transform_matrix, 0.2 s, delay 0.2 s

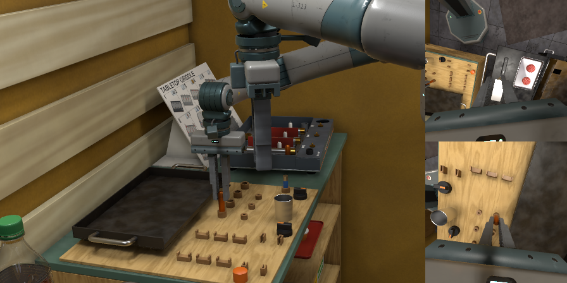R 604 -161 929, 0 0 -100, 95 -31 0, 15. L 542 330 1199, 0 0 -100, 0 100 0, 28. Base. Camera 629 1234 1528, -1 -95 -31, -100 3 -6
right matrix: 0.307 0.952 0.000 0.604 0.952 -0.307 -0.002 -0.161 -0.002 0.001 -1.000 0.929; gripper: 0.015
left matrix: -1.000 0.000 0.000 0.542 0.000 1.000 0.003 0.330 0.000 0.003 -1.000 1.199; gripper: 0.028
base: 0.000 0.000 0.000

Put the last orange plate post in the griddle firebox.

right matrix: 0.307 0.952 0.001 0.601 0.952 -0.307 -0.002 -0.168 -0.001 0.001 -1.000 0.991; gripper: 0.000
left matrix: -1.000 0.000 0.000 0.542 0.000 1.000 0.005 0.329 0.000 0.005 -1.000 1.199
